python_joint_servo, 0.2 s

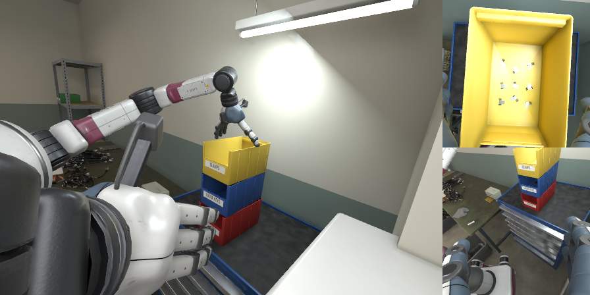R joints 144 44 41 105 6 -51 17, 465 -76 393, -4 87 -49, 99 -3 -13, 126, tips 0 -75 145, 23 74 147, 0 74 147, -23 74 147. L joints 127 49 70 71 90 96 -29, 607 466 385, 27 26 -93, 70 -71 0, 126, tips 0 94 133, 23 -92 135, 0 -92 135, -23 -92 135. Torso joints 336. Camera 544 -293 553, 1 97 -26, 100 1 7
right.servo_j([2.521, 0.768, 0.720, 1.835, 0.109, -0.886, 0.293])
right.gripper.move(0.126)
right.move_thumb(0.000, -0.075, 0.145)
right.move_index(0.023, 0.074, 0.147)
right.move_middle(0.000, 0.074, 0.147)
right.move_ring(-0.023, 0.074, 0.147)
left.servo_j([2.222, 0.857, 1.227, 1.236, 1.562, 1.683, -0.506])
left.gripper.move(0.126)
left.move_thumb(0.000, 0.094, 0.133)
left.move_index(0.023, -0.092, 0.135)
left.move_middle(0.000, -0.092, 0.135)
left.move_ring(-0.023, -0.092, 0.135)
torso.move(0.336)

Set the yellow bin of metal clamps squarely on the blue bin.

right.servo_j([2.523, 0.768, 0.720, 1.838, 0.109, -0.884, 0.294])
left.servo_j([2.299, 0.893, 1.239, 1.343, 1.568, 1.731, -0.492])
left.move_index(0.023, -0.091, 0.135)
left.move_middle(0.000, -0.092, 0.134)
